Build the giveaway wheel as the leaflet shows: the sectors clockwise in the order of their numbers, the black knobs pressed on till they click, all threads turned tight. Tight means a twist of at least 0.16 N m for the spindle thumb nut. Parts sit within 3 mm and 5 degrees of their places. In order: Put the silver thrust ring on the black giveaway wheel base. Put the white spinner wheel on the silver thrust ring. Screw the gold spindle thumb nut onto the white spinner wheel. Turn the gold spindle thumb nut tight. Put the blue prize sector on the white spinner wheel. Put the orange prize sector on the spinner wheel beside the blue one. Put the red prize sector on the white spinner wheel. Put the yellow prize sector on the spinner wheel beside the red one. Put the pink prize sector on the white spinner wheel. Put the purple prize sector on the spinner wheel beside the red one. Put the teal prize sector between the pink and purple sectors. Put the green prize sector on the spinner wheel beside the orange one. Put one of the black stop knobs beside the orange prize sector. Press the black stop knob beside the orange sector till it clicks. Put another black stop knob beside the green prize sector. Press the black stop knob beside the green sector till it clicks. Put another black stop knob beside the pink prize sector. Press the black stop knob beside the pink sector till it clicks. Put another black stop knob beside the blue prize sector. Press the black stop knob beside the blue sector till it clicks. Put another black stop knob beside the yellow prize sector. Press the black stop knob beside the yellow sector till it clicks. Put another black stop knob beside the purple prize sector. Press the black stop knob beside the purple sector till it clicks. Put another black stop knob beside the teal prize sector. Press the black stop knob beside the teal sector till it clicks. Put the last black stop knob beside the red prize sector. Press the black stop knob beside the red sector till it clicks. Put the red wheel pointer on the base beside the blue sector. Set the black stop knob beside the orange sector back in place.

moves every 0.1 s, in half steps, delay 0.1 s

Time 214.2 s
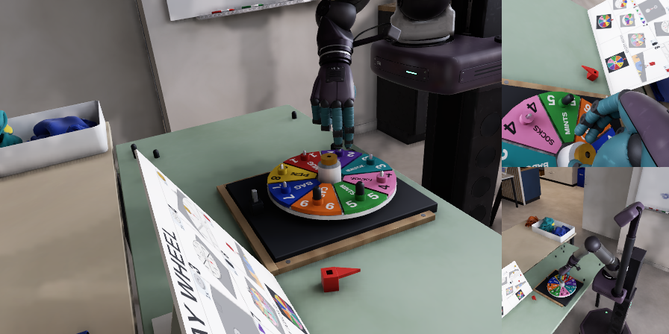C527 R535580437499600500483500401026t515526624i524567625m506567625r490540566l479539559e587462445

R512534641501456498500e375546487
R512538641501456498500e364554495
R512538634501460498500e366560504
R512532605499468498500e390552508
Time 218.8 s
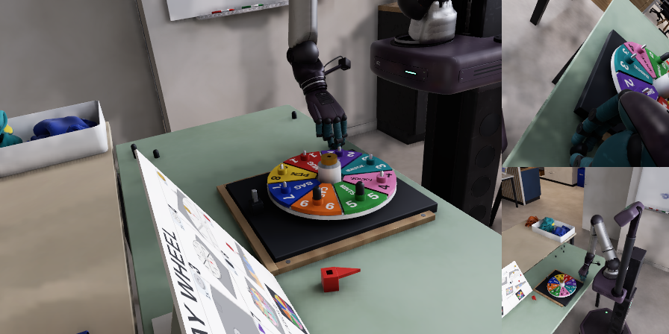C527 R539606483500600500533500406007t515533624i523555625m506556625r491541558l479540553e532467511

R502472501r499501499l500501499e526476510
R503440497e555448505
R507420467500512500500e578430489
R514418427500522500500r500501499l500501499e583430470
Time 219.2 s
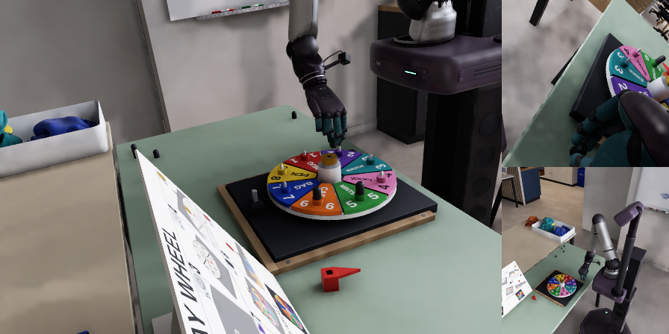C527 R539599482500600500532500405008t515533624i523555626m506556625r490541557l478541552e539461512

R518432391500534500500e574442461
R523444369498540501500e561456461
R527456362498544501500e547468459
R527464360498546499500t500510497i499495498m500495497r500501499e539476449
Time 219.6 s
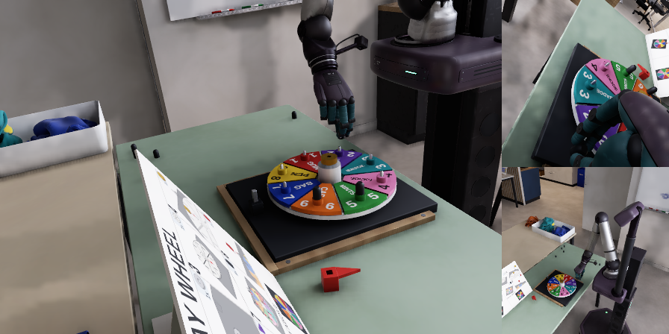C527 R542589463500600500512500401008t515533624i523555626m506556625r490542556l478542551e550452505

R527470362500546500500t500511497m500494497e538480434
R527472362500546500500t501512496e542482416
R526478372500542500500
R525482382500538500500
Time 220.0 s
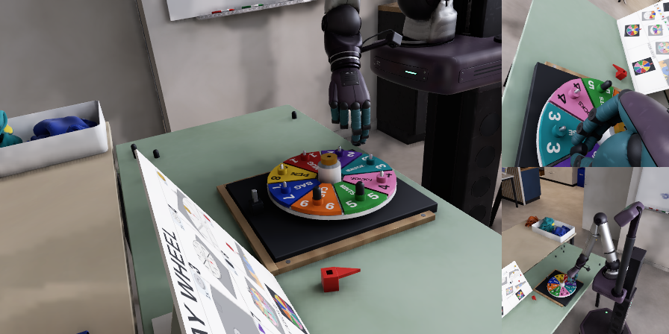C527 R546585441500600501487501401007t515534624i523555625m506556625r490543556l478542551e556449493

R524490394498534499500i499495498
R521500404498532501500
R518514416498528501500t501510497
R511514441499520502500t501511497
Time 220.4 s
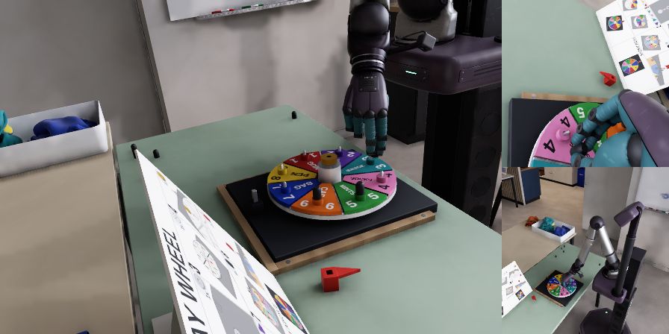C527 R549585424501600500469500405007t515534624i523555625m506556625r490543556l478542551e565449476

R507510469
Rt500509497i499496498
Rt500507498i500497499m500495498
hold
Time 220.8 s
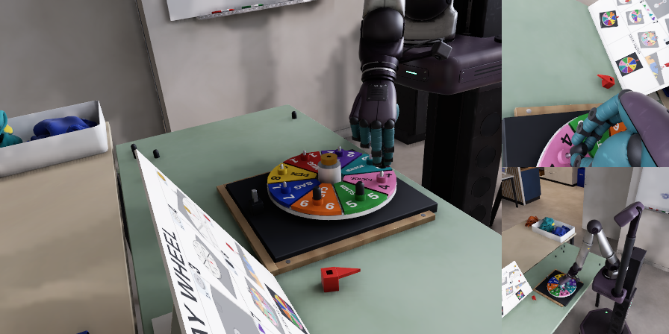C527 R550586420500600500465500406007t515533624i524555625m506556625r490543556l478542551e568450470

hold
R501500502i499497499e509502490
R501504502e510504486
R501512502e507508475
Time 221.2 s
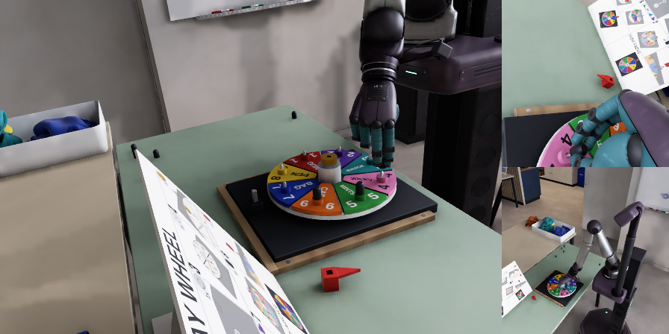C527 R550586420500600500465500406007t515533624i524555625m507556625r490543556l478542551e569450469

R501518502e502514470
R499522504e500516465
R501522502e499516466
Re501512475
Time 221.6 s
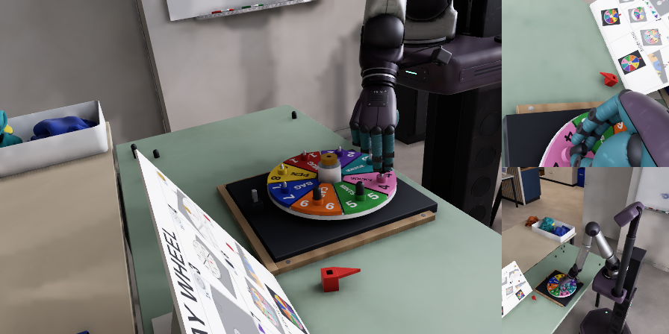C527 R550589420500600500465500406007t515533624i524555625m507556625r490543556l478542551e569453464

R501508502
hold
hold
hold
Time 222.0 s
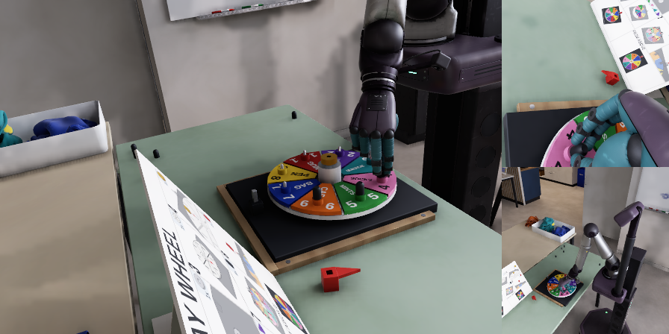C527 R550591420500600500465500406007t514533624i524555625m507556625r490543556l478542551e570453462

R500500500
R499498496e508502494
R498498493e511502491
R498498493t501508498e513502491
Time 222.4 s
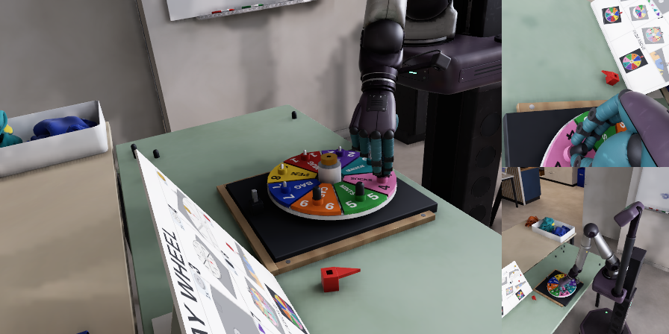C527 R550590420500600500465500406007t514533624i524555625m507556625r490543556l478542551e570453462

R497498495
Rt501506498i499498499m499496498
Rt500502500i500499500m500499500
Rt500499500i500501500m500501500e508500494
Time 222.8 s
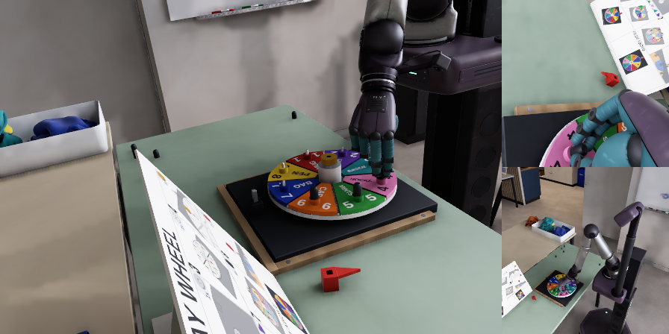C527 R549590419500600500465500406008t515532624i524555625m506556625r490543556l478542551e571454461

Rt500497500i500503500m501504500
R501498502t500495500i500506500m500505500
Rt500492500i500512500m500511500r500498504l500498504
Rt500496500m500508500r500499503l500499503
